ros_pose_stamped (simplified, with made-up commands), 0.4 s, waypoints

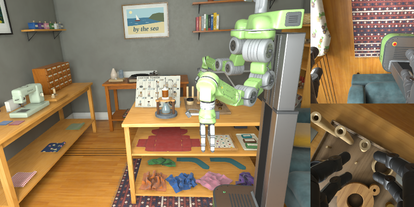R 299 -791 166, 21 -30 -93, -82 -57 0, 34, tips 18 -25 147, 18 25 146, -18 25 146, -18 -25 147. L 325 475 219, 1 0 -100, 0 -100 0, 126, tips 18 74 147, 18 -74 147, -18 -74 147, -18 74 147. Base. Camera 394 1386 685, 15 -94 -31, -99 -14 -5
right_pose: {position: {x: 0.2995, y: -0.7909, z: 0.1664}, orientation: {x: 0.871, y: -0.455, z: 0.165, w: 0.088}}
right_gripper: {position: 0.0338}
right_thumb: {thumb_x: 0.0185, thumb_y: -0.0249, thumb_z: 0.1465}
right_index: {index_x: 0.0184, index_y: 0.0249, index_z: 0.1465}
right_middle: {middle_x: -0.0184, middle_y: 0.0248, middle_z: 0.1463}
right_ring: {ring_x: -0.0184, ring_y: -0.0251, ring_z: 0.1465}
left_pose: {position: {x: 0.3251, y: 0.4750, z: 0.2187}, orientation: {x: -1.000, y: 0.000, z: -0.003, w: 0.001}}
left_gripper: {position: 0.1261}
left_thumb: {thumb_x: 0.0184, thumb_y: 0.0740, thumb_z: 0.1466}
left_index: {index_x: 0.0184, index_y: -0.0741, index_z: 0.1465}
left_middle: {middle_x: -0.0184, middle_y: -0.0741, middle_z: 0.1465}
left_ring: {ring_x: -0.0184, ring_y: 0.0741, ring_z: 0.1465}
base: {forward: 0.0000, left: 0.0000, turn_left: 0.000}

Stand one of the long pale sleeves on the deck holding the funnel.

right_pose: {position: {x: 0.3064, y: -0.8104, z: 0.1185}, orientation: {x: 0.867, y: -0.459, z: 0.170, w: 0.090}}
right_index: {index_x: 0.0184, index_y: 0.0248, index_z: 0.1465}
right_middle: {middle_x: -0.0184, middle_y: 0.0246, middle_z: 0.1462}
right_ring: {ring_x: -0.0184, ring_y: -0.0254, ring_z: 0.1466}
left_pose: {position: {x: 0.3252, y: 0.4754, z: 0.2183}, orientation: {x: -1.000, y: 0.000, z: -0.003, w: 0.002}}
